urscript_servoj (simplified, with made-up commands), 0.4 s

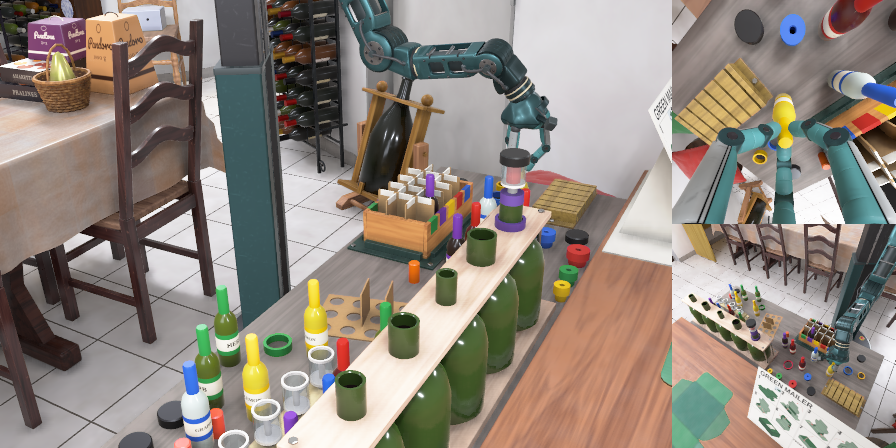R joints 33 21 78 18 -63 152, 503 -238 135, 0 0 -100, -99 13 0, 12, tips 0 -13 152, 13 7 152, -13 7 151. Torso joints 750. Base. Camera 181 -1754 751, -5 89 -44, 100 4 -4
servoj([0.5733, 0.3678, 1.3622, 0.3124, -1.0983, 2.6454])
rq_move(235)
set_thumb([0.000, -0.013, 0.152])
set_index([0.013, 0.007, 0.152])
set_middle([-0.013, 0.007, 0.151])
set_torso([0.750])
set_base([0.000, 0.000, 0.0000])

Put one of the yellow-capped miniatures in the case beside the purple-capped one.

servoj([0.5732, 0.3701, 1.4479, 0.2920, -1.1794, 2.6879])
rq_move(236)
set_thumb([0.000, 0.009, 0.138])
set_index([-0.014, -0.008, 0.131])
set_middle([0.014, -0.008, 0.131])
